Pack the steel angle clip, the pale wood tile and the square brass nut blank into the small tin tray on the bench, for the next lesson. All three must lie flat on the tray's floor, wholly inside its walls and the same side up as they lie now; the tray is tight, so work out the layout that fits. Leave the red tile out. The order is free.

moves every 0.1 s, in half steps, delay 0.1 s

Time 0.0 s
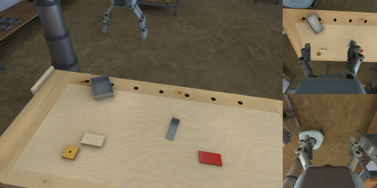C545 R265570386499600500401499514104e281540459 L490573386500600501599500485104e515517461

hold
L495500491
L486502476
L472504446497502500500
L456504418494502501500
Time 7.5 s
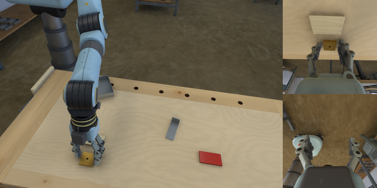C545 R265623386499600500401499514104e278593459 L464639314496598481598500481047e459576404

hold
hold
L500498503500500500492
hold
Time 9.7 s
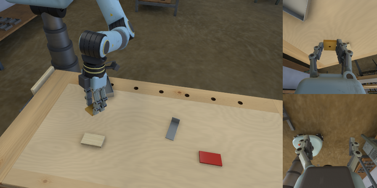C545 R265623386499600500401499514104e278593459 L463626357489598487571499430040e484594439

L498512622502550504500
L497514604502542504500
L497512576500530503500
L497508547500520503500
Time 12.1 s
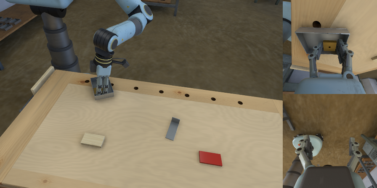C545 R265623386499600500401499514104e278593460 L462638388482598494533500406045e502587465

L499484502
L500470500
L500468500
L503474497501500498536
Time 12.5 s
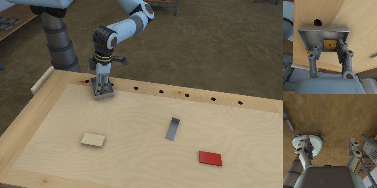C545 R265623386499600500401499514104e278593459 L462635388482598493533500406045e504585465

L508486481
L514494465500500500540
L509500474
L502500491
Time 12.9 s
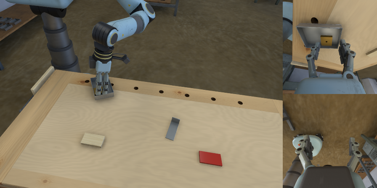C545 R265623386499600500401499514104e278593460 L463632384482598494533500406065e504585461

hold
L500500500
L501514498
L501526498
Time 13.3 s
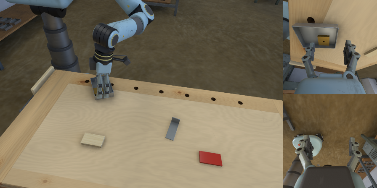C545 R265623386499600500401499514104e278593459 L463632383482598494533500406085e503586460

L500528500
L500522503500498500460
L500512503500498500460
L500506500500500500460
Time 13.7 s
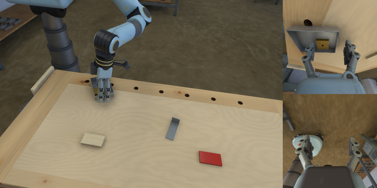C545 R265623386499600500401499514104e278593460 L464637383482598494534500406085e500589461

L500502500500500500464
hold
hold
L500498500
